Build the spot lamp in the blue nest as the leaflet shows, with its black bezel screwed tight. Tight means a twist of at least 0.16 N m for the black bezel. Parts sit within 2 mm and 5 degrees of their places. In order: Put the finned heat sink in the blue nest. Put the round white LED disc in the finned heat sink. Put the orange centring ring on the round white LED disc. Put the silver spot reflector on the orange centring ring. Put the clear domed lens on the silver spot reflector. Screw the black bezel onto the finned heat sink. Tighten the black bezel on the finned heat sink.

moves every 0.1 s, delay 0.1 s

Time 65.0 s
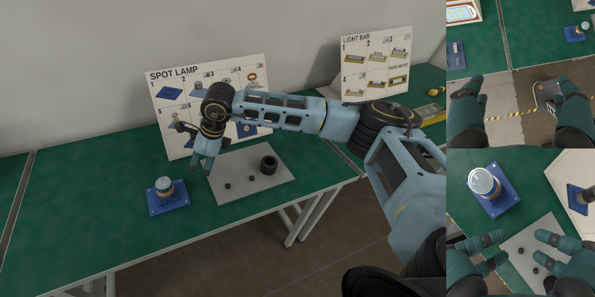C546 R492619349480598506517497599035t519474610i519526610m481526610r481474610e577564321 L387566246495591541598497518112t519566631i519434631m481434631r481566631e416529152 E477546

R568500518498488491500
R568500518498489491500
R567500518498489491500
R565502517499489492500
R561505516499489492500
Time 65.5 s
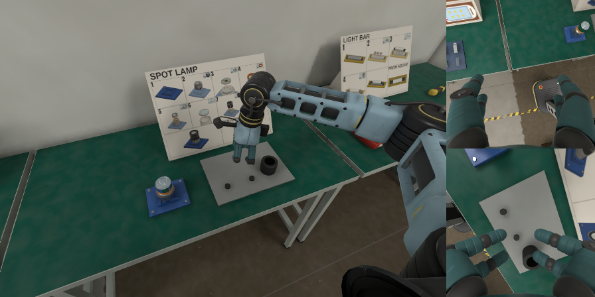C546 R518619357490599502500498600035t519474610i519526610m481526610r481474610e590562315 L387566246495591541598497518112t519566631i519434631m481434631r481566631e416529152 E477546

R553511514499490493500e517494489
R543517511499492494500e510499493
R530522508499493495500e505502496
R519525504500494496500e501504499
R510521502500496497500e499505500
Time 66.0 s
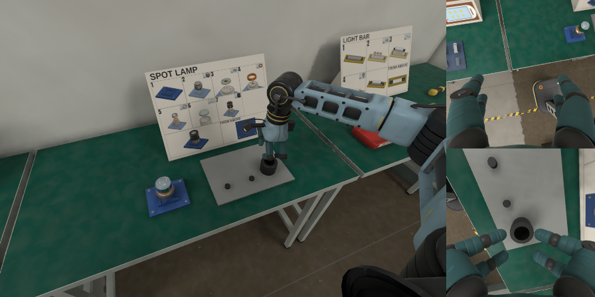C546 R537626363498600500486500599035t519474610i519526610m481526610r481474610e594562312 L387566246495591541598497518112t519566631i519434631m481434631r481566631e416529152 E477546

R505515500e499505500
R502509499e498504501
R501505499e500500500
Re499499501
hold
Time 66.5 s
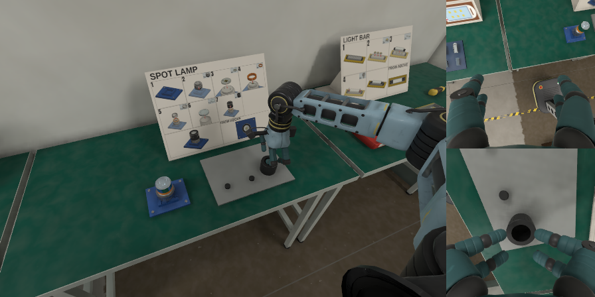C546 R539630363500600500485500599035t519474610i519526610m481526610r481474610e594562312 L387566246495591541598497518112t519566631i519434631m481434631r481566631e416529152 E477546

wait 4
R500500499
hold
hold
R500504499t500491508i500511509m500511509r500489509
R499508499
R499515499t500491507i500509507
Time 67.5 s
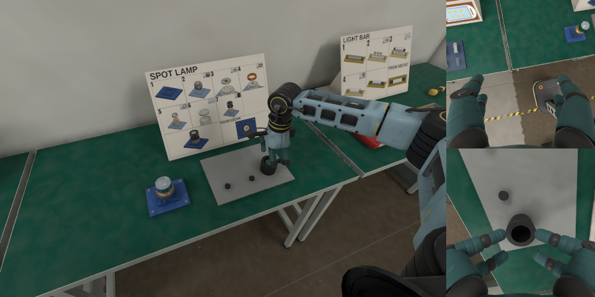C546 R538631363500600500485500599045t519469615i519530615m481530614r481470614e594563312 L387566246495591541598497518112t519566631i519434631m481434631r481566631e416529153 E477546

R499519500
R500520500
R500518499
R500514499
R500509499
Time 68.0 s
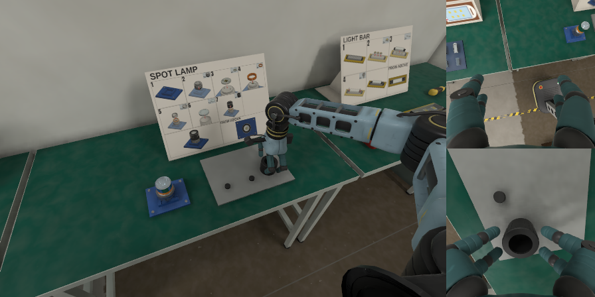C546 R538638363500600499485501599057t519463619i519537619m481537619r481463619e592565313 L387566246495591541598497518112t519566631i519434631m481434631r481566631e416529152 E477546

hold
R501502499
hold
hold
hold
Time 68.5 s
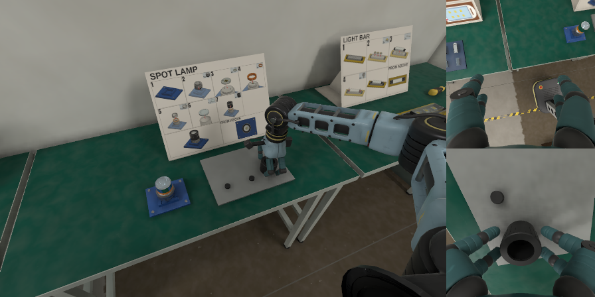C546 R538640363500600500485500599057t519463619i519537619m481537619r481463619e592566313 L387566246495591541598497518112t519566631i519434631m481434631r481566631e416529152 E477546

R500500499t500508494i500491494m500491494r500509494
R500501500t500512490i500488490m500488490r500512490
Rt500511491i500489491m500489491r500511491
Rt500501500i500497499m500497499r500503499
R501499499t500501501i500496500m500496500r500504500
R501496499t500504500i500493499m500492499r500507499
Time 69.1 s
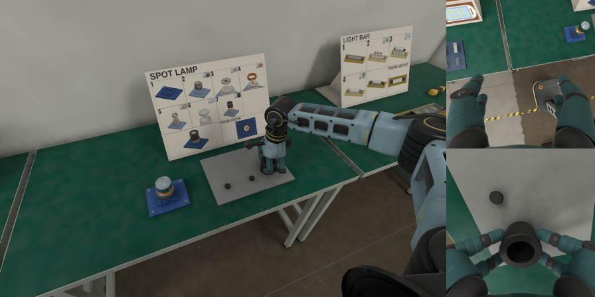C546 R538641363500600500485500599039t519472613i519528613m481528613r481472613e592566313 L387566246495591541598497518112t519566631i519434631m481434631r481566631e416529152 E477546

R501489499500499500500r500508498
R500480499500497500500
R497466498500493501500
R494455498499489502500
R488451496499486502500
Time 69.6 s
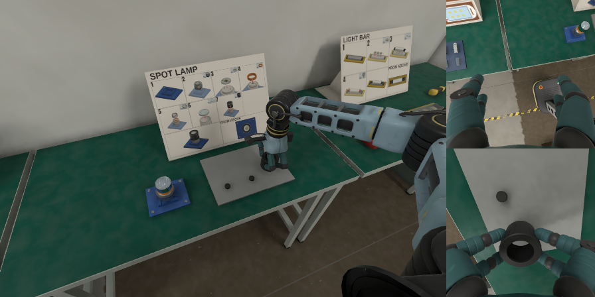C546 R537631363499600500478500598037t519473613i519526613m481527613r481473613e593563312 L387566246495591541598497518112t519566631i519434631m481434631r481566631e416529152 E477546

R482454494498486502500
R474464491498486502500
R466473490498487502500
R456483487498486502500
R447491485498484502500
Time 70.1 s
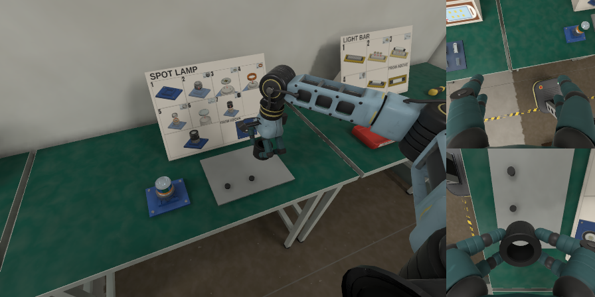C546 R526617360496600497460501592037t519473613i519526613m481527613r481473613e589560315 L387566246495591541598497518112t519566631i519434631m481434631r481566631e416529153 E477546

R439496482498482502500
R434498481498481503500
R431499479498480504500
R429499479498479504500e448500516
R429499478498479504500e445501513
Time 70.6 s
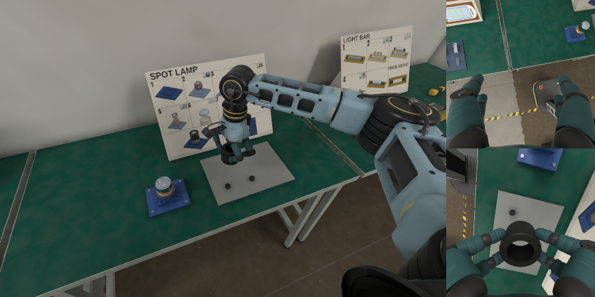C546 R500617352495600492437502577037t519473613i519526613m481527613r481473613e572562322 L387566246495591541598497519112t519566631i519434631m481434631r481566631e416529152 E477546

R430499479498480504500
R434500480499481504500
R439500482499482503500
R447500484499484503500
R454501485499486503500
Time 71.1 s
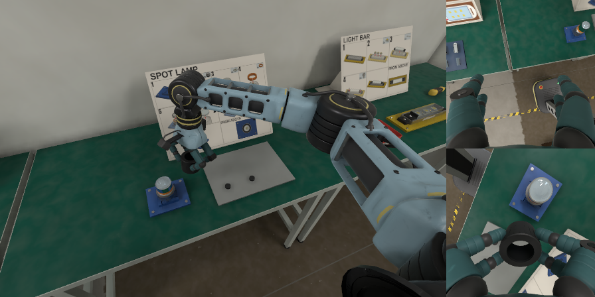C546 R473617344494599488418502558037t519473613i519526613m481527613r481473613e549563324 L387566246495591541598497519112t519566631i519434631m481434631r481566631e416529152 E477546

R462503488499489503500
R470504491500492502500
R480505494500495502500
R488505496
R494504497
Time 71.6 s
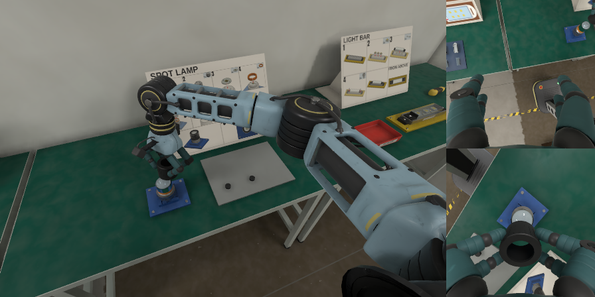C546 R461618340493599486412500548037t519473613i519526613m481527613r481473613e538563322 L387566246495591541598497518112t519566631i519434631m481434631r481566631e416529152 E477546

hold
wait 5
R502499500
hold
hold
hold
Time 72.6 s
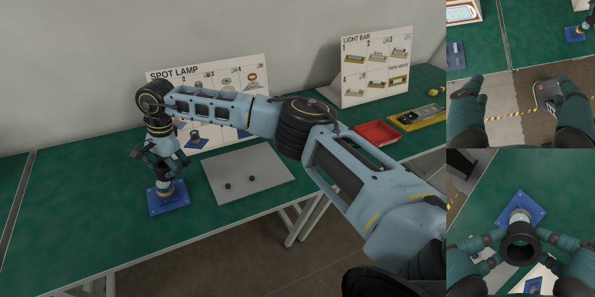C546 R461619340492599486412500548037t519473613i519526613m481527613r481473613e537564322 L387566246495591541598497518112t519566631i519434631m481434631r481566631e416529152 E477546

R502500498
R501501496
R500502494
R499503494
R499503493
R499503494
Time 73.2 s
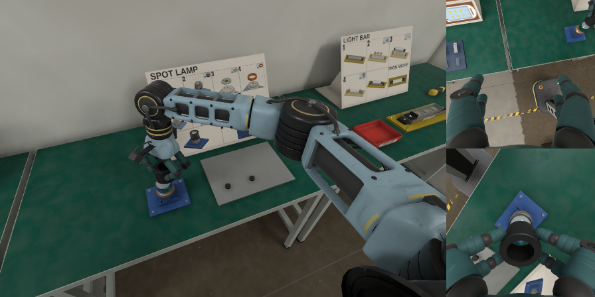C546 R460620338492599486412500548037t519473613i519526613m481527613r481473613e537564322 L387566246495591541598497518112t519566631i519434631m481434631r481566631e416529152 E477546

R499504494
R499504495
R499504496
R499504497
R499504497
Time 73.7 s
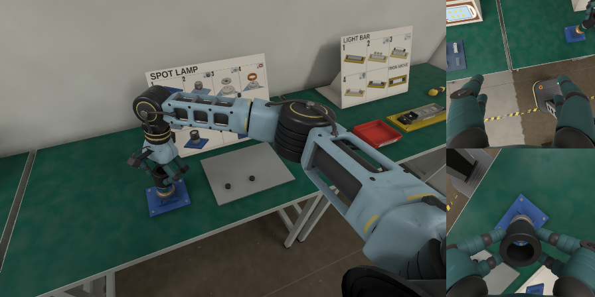C546 R459622336492599486412500548037t519473613i519526613m481526613r481473613e537565322 L387566246495591541598497518112t519566631i519434631m481434631r481566631e416529152 E477546

R500504497
R500503497
R500503497501500499500t500504498i500495499m500493497
R501504498503500498500
R501505499504500498500
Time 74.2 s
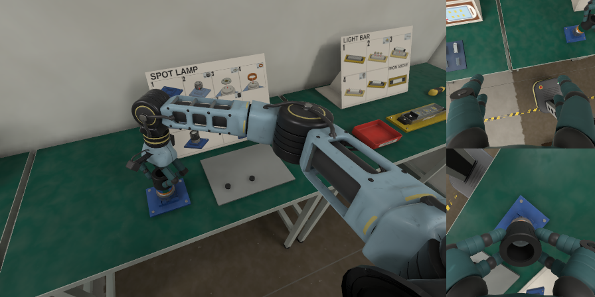C546 R459624336493599487412500548037t519474612i519527613m481527613r481473613e536566322 L387566246495591541598497518112t519566631i519434631m481434631r481566631e416529152 E477546

R502505500505500497500
R502505500505500497500
R502506500504500498500
R501506500503500499500
R501505499
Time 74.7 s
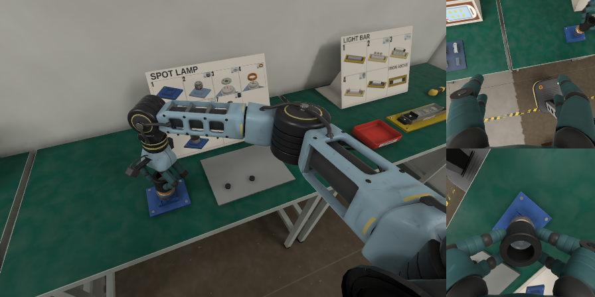C546 R459626336496600493412500548037t519474612i519527613m481527613r481473613e535566321 L387566246495591541598497518112t519566631i519434631m481434631r481566631e416529152 E477546

R500504499
R500503498501500500500
R500503498501500499500
R500503498503500498500
R501504498505500498500
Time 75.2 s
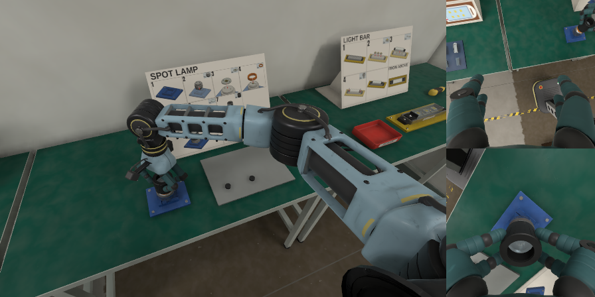C546 R458628336498600496412500548037t519474612i519527613m481527613r481473613e534566321 L387566246495591541598497518112t519566631i519434631m481434631r481566631e416529152 E477546

R501504498505500498500
R501504499504500498500
R501504500
R501503500
R502503499
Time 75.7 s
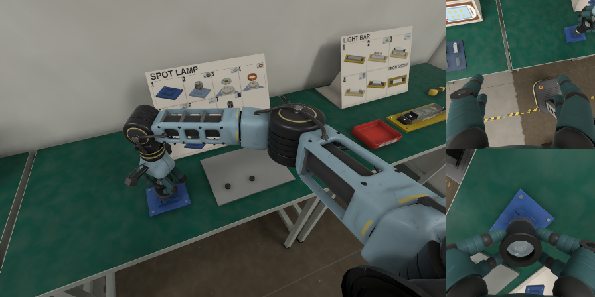C546 R458630336500600500412500548037t519474612i519527613m481527613r481473613e533566321 L387566246495591541598497518112t519566631i519434631m481434631r481566631e416529152 E477546

hold
hold
hold
R501500500500508500500
R501500500500519500500
R501500500500538500500
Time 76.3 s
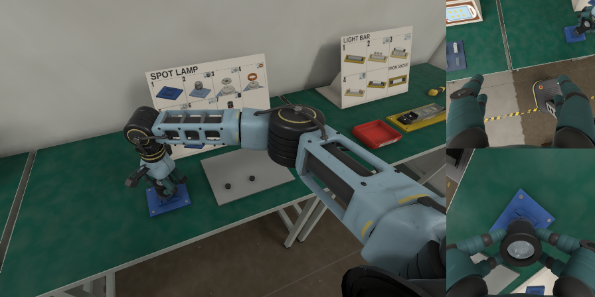C546 R459630336500600500414500552037t519474612i519527613m481527613r481473613e533567321 L387566246495591541598497518112t519566631i519434631m481434631r481566631e416529152 E477546

R501500499500554500500
R501500499500565500500
R501500499500570500500
R501500499500572500500
R501500499500572500500
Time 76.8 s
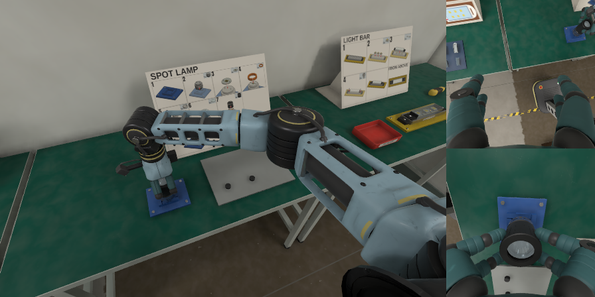C546 R458630336500600500477500597037t519474612i519527613m481527613r481473613e533568320 L387566246495591541598497518112t519566631i519434631m481434631r481566631e416529152 E477546

R501500499500572500500
R501500499500572500500
R501500499500572500500
R501500499500572500500
R501500499501573500500
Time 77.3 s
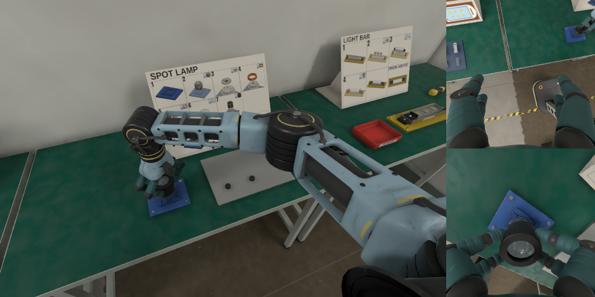C546 R458630336500600500571500571037t519474612i519527613m481527613r481473613e533569320 L387566246495591541598497518112t519566631i519434631m481434631r481566631e416529152 E477546

R501500499501573500500
R501500500500572500500
R501500500500572500500
R501500499500572500500
R501500499500572500500
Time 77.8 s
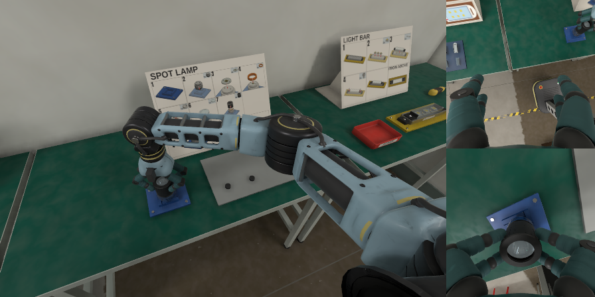C546 R458630336500600500597500477037t519474612i519527613m481527613r481473613e533571319 L387566246495591541598497518112t519566631i519434631m481434631r481566631e416529152 E477546

R501500500500572500500
R501500500500573500500e498509497
R501500499500573500500
R502500499500572500500
R502500499500572500500
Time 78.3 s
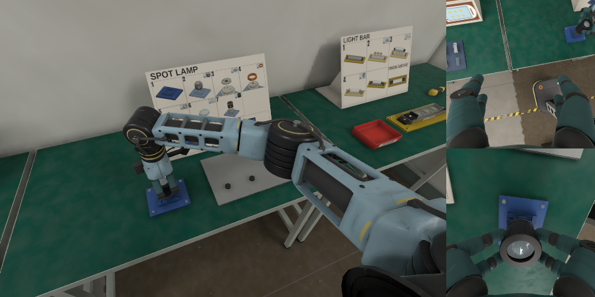C546 R458630336500600500531500405037t519474612i519527613m481527613r481473613e533574319 L387566246495591541598497518112t519566631i519434631m481434631r481566631e416529152 E477546

R502500500500572500500
R502500500500573499500
R502500500500573500500
R502500499500572500500
R502500499500569500500
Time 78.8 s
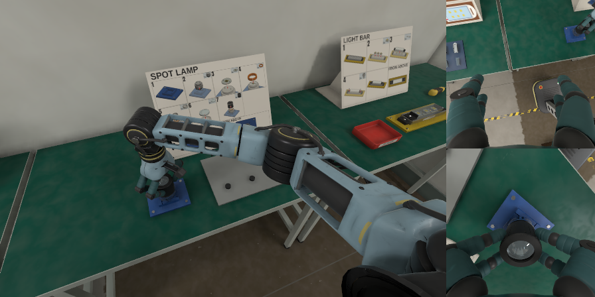C546 R458631336500600500435500424037t519474612i519527613m481527613r481473613e533577318 L387566246495591541598497518112t519566631i519434631m481434631r481566631e416529153 E477546

R502500499500554500500
R501500500500537500500
R501500500500520500500
hold
R502500499
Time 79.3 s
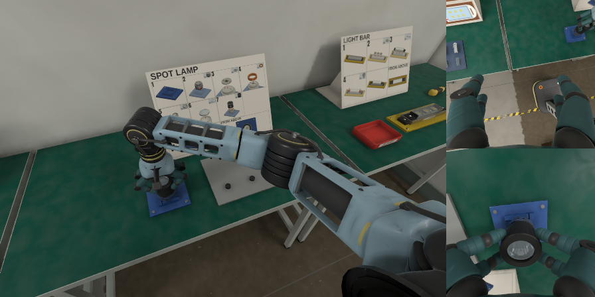C546 R458631336500600500403500476037t519474612i519527613m481527613r481473613e533579317 L387566246495591541598497518112t519566631i519434631m481434631r481566631e416529153 E477546

hold
hold
hold
R502500500500498500500t500502500i500497499m500496499r500504499
R501499500500495500500t500499500i500499500m500499500r500500501
R501500500500489500500t500498502i500504503m500504503r500496503
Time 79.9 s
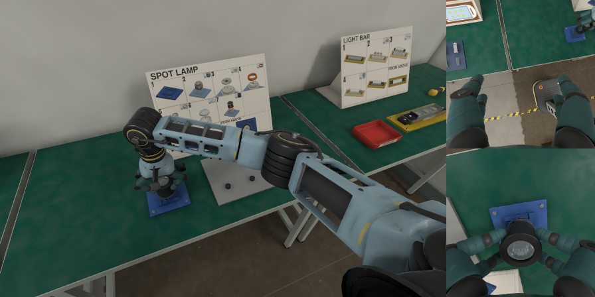C546 R459631336500600500403500476037t519474612i519527613m481527613r481473613e533579317 L387566246495591541598497518112t519566631i519434631m481434631r481566631e416529152 E477546

R501500499500482500500t500494505i500507506m500507506r500493506
R501501499500465500500t500494505i500508506m500508506r500493506
R501500499500449500500t500494505i500504503m500505504r500496503
R501499500500436500500t500496503i500502501m500502501r500497501
R501499500500431501500t500497501i500502500m500501500
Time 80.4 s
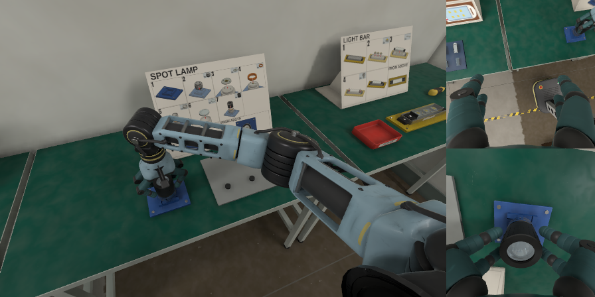C546 R458631335500600500422500437052t519466618i519534619m481535619r481466619e533577317 L387566246495591541598497518112t519566631i519434631m481434631r481566631e416529152 E477546

R501499500500429500500m500501500r500498500
R501499500500429500500
R501499499500429500500m500501500
R501500499500428500500
R501499499500428501500
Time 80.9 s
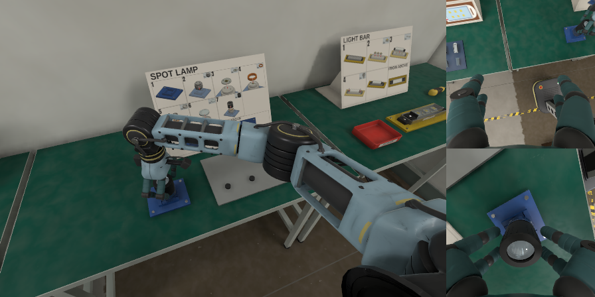C546 R458631336500600500520500402056t519464619i519536619m481536619r481464619e533574319 L387566246495591541598497518112t519566631i519434631m481434631r481566631e416529152 E477546

R502499499500428501500r500499500
R502499500500429501500
R501499500500429500500
R501500499500429500500
R501500499500428500500
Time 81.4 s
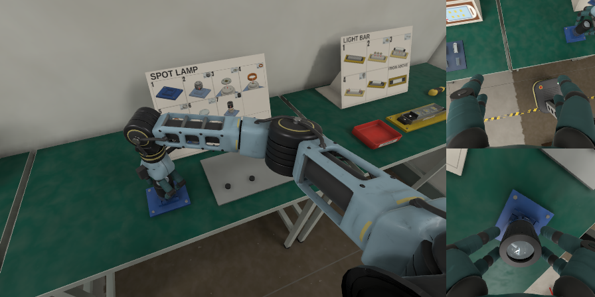C546 R458631336500600500590500456056t519464619i519536619m481536619r481464619e533571319 L387566246495591541598497518112t519566631i519434631m481434631r481566631e416529152 E477546

R501499499500428501500
R501499500500428501500
R501499500500429501500
R501499500500429500500
R501499499500429500500
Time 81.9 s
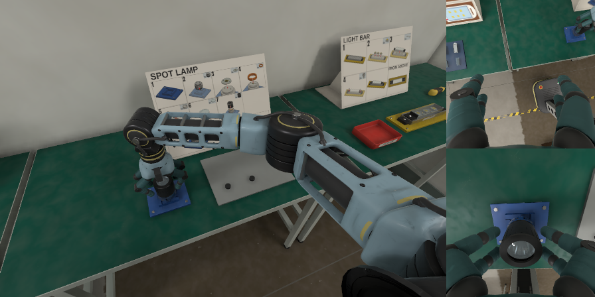C546 R458631336500600500585500553056t519464619i519536619m481536619r481463619e533569320 L387566246495591541598497518112t519566631i519434631m481434631r481566631e416529152 E477546

R501499499500428500500
R501499499500428501500
R502500500500428501500
R502500500500429501500
R502499500500429500500
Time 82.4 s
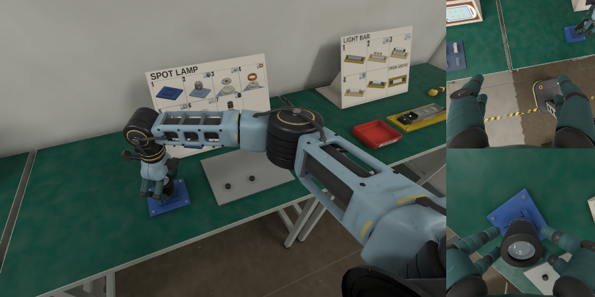C546 R458631336500600500500500600056t519464619i519536619m481536619r481463619e533567320 L387566246495591541598497518112t519566631i519434631m481434631r481566631e416529152 E477546

R501499500500428500500
R501499499500431500500
R501500499500446500500
R501499499500464500500
R501499500500481500500
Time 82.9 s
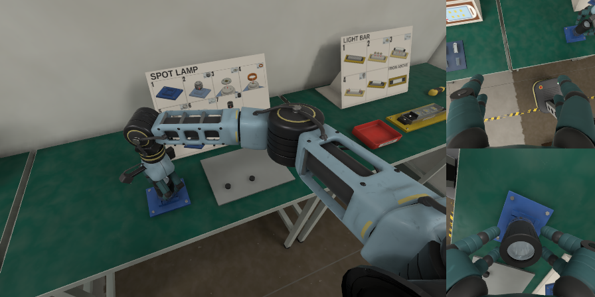C546 R458631335500600500421500561056t519464619i519536619m481536619r481463619e533566321 L387566246495591541598497518112t519566631i519434631m481434631r481566631e416529152 E477546

hold
hold
hold
hold
R501499499500503500500t500508494i500492493m500492493r500508493
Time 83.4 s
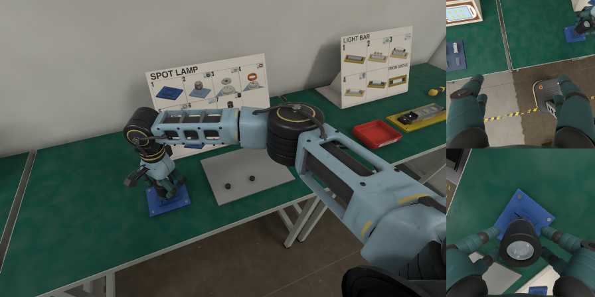C546 R458631336500600500414500552056t519464619i519536619m481536619r481464619e533566321 L387566246495591541598497518112t519566631i519434631m481434631r481566631e416529152 E477546

R501499499500506500500t500512490i500489490m500489490r500512490
R501499499500512500500i500490491m500490491r500511491
R501500500500519500500t500502499i500497499m500497499r500503499e499504499
R501500500500535500500t500501501i500496500m500496500r500504500
R502500499500552500500t500504500i500493499m500492499r500507499
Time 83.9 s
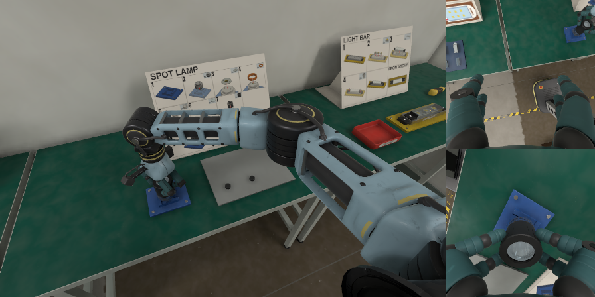C546 R458631336500600500427500568038t519473612i519527612m481528613r481472613e533566320 L387566246495591541598497518112t519566631i519434631m481434631r481566631e416529152 E477546

R502500499500564500500r500508498
R502500499500569500500
R502500499500571500500
R502500499501571500500
R502500499501571500500m500493497
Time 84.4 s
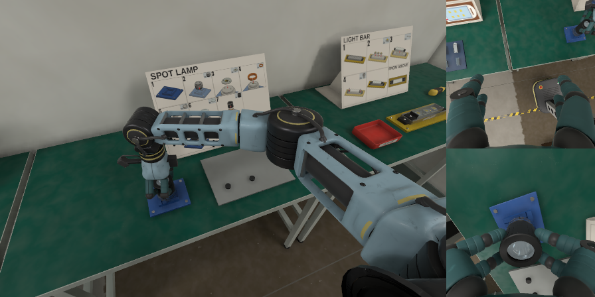C546 R458631336500600500513500599036t519474612i519526612m481527613r481474613e533568320 L387566246495591541598497518112t519566631i519434631m481434631r481566631e416529152 E477546

R502500500501571500500
R501500500500572500500
R501500499500572500500
R501500499500572500500e500510497
R502500499500571500500
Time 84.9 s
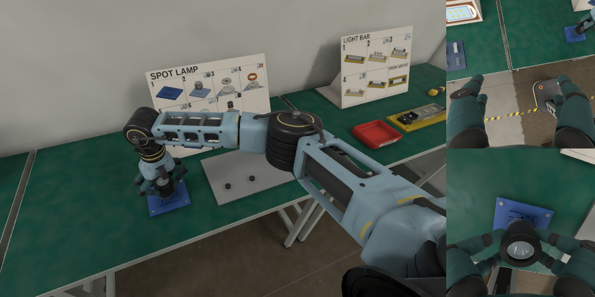C546 R458631336500600500591500542036t519474612i519526612m481527613r481473613e533570320 L387566246495591541598497518112t519566631i519434631m481434631r481566631e416529152 E477546

R502500499500571500500
R502500499501571500500
R501500499501572500500
R501500499500572500500
R501500499500572500500
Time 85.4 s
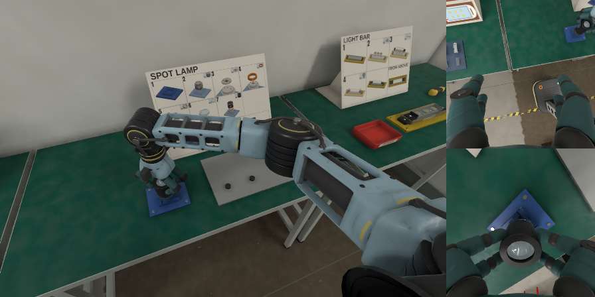C546 R458631336500600500584500446036t519474612i519526612m481527613r481473613e533573319 L387566246495591541598497518112t519566631i519434631m481434631r481566631e416529152 E477546

R501500499500571500500
R501500499500571500500
R501500499500571500500
R501500499500572500500
R501500499500572500500
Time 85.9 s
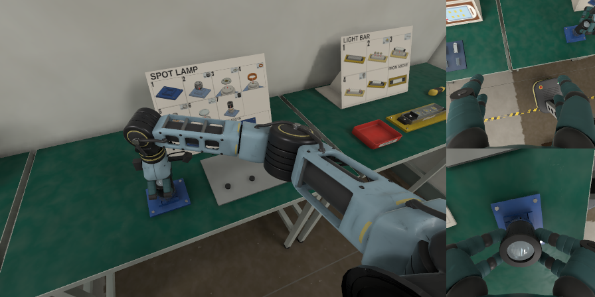C546 R458631336500600500499500400036t519474612i519526612m481527613r481473613e533575318 L387566246495591541598497518112t519566631i519434631m481434631r481566631e416529152 E477546

R502500500500572500500
R502500500499572500500
R501500500500571500500
R501500499500568500500
R501500499500554500500
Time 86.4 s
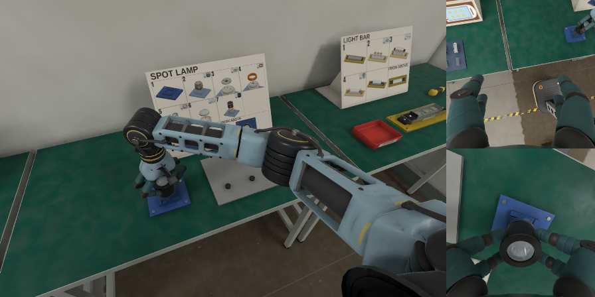C546 R458631336500600500415500447036t519474612i519526612m481527613r481473613e533578317 L387566246495591541598497518112t519566631i519434631m481434631r481566631e416529153 E477546

R501500500500536500500
R502500500500519500500
hold
hold
hold
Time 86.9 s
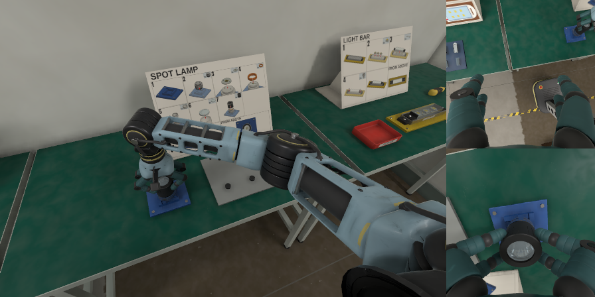C546 R458631336500600500403501477036t519474612i519526612m481527613r481473613e533579317 L387566246495591541598497518112t519566631i519434631m481434631r481566631e416529153 E477546

hold
R501499499500499501500t500503499i500495498m500495498r500505498
R501499499500496501500t500501500i500498500m500498500r500502500
R501500499500490500500t500499501i500501501m500502502r500498502
R501500500500482500500t500496504i500505504m500505505r500495505
R501500500500465500500t500493506i500507506m500508507r500492507
